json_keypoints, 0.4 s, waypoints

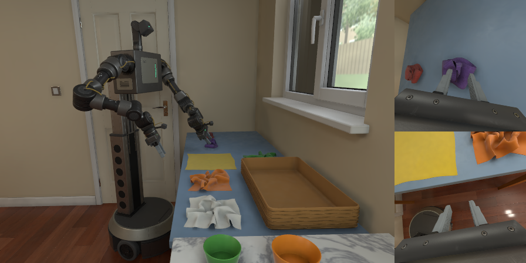R 407 -396 897, 40 16 -90, 39 -92 0, 42. L 530 74 862, 30 60 -74, 11 -80 -60, 38. Base. Camera 999 -1504 1299, -33 92 -22, 94 33 -2
{"right": {"points": [359.3, -415.4, 1005.3, 395.4, -367.4, 897.0, 419.2, -424.2, 897.3]}, "left": {"points": [494.4, 2.2, 951.1, 533.6, 51.0, 844.7, 527.3, 96.9, 879.1]}, "base": [0.0, 0.0, 0.000]}

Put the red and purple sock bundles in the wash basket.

{"right": {"points": [359.1, -414.9, 1005.6, 395.3, -367.0, 897.2, 419.1, -423.8, 897.5]}, "left": {"points": [480.4, 7.8, 1019.6, 527.7, 21.1, 906.4, 531.1, 74.1, 928.7]}}
